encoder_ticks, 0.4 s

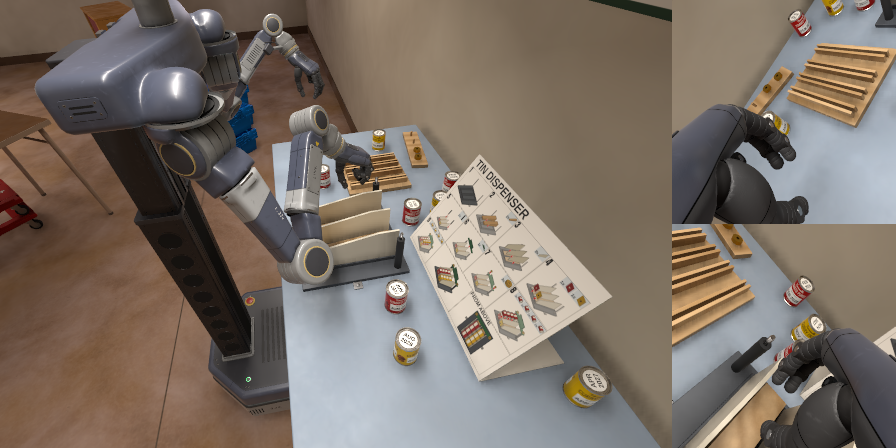R joints 28 38 -74 123 15 -101 44, 390 -31 176, 0 -1 -100, 96 29 0, 34, tips 15 23 125, 23 71 126, 7 71 126, -10 40 66, -21 39 59. L joints 100 52 -50 104 82 -103 -40, 330 439 240, 0 0 -100, -87 49 0, 34, tips 15 -22 125, 23 -71 125, 6 -71 126, -10 -40 66, -21 -39 60. Torso joints 671. Base. Camera 247 -748 720, 9 71 -69, 98 -17 -5
2365,2477,1203,3451,2220,901,2546,34,15,23,125,23,71,126,7,71,126,-10,40,66,-21,39,59,3184,2636,1476,3236,2980,871,1598,34,15,-22,125,23,-71,125,6,-71,126,-10,-40,66,-21,-39,60,671,0,0,2048

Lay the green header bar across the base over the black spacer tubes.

2068,2481,1211,3354,2100,832,2771,34,15,22,125,23,71,126,6,71,126,-10,40,66,-21,39,59,3184,2635,1475,3236,2979,872,1597,34,15,-22,125,24,-71,126,6,-71,126,-10,-40,66,-21,-39,59,672,0,0,2048
